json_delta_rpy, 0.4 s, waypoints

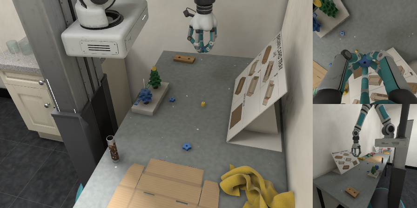R 383 211 1033, 0 0 -100, 100 -7 0, 24, tips 0 -20 146, 19 -6 146, 12 16 146, -12 16 146, -19 -6 146. Base. Camera 443 -795 1568, -21 74 -64, 98 21 -7

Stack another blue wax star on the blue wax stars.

{"arm": {"position": {"x": -1.2, "y": -1.0, "z": 0.6}, "grip": 0.06, "thumb": {"thumb_x": 0.0, "thumb_y": 4.0, "thumb_z": -2.0}, "index": {"index_x": -6.8, "index_y": 2.5, "index_z": -3.2}, "middle": {"middle_x": -4.3, "middle_y": -5.9, "middle_z": -3.3}, "ring": {"ring_x": 4.3, "ring_y": -6.0, "ring_z": -3.3}, "little": {"little_x": 6.7, "little_y": 2.5, "little_z": -3.3}}, "base": {"forward": -51.4, "left": -26.9, "turn_left": 0.1}}
